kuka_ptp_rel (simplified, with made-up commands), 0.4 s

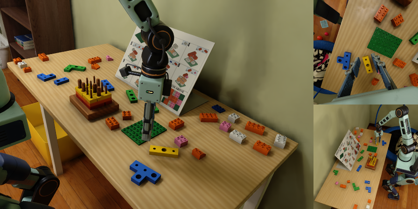R joints 46 29 15 117 -11 37 25, 384 -231 84, -1 2 -100, 76 65 0, 43. Torso joints 294. Base. Camera -13 -661 539, 60 60 -53, 74 -67 7

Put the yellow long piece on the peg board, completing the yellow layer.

PTP_REL {A1 0.37, A2 1.90, A3 -0.38, A4 -1.15, A5 -0.63, A6 -0.56, A7 -1.36}
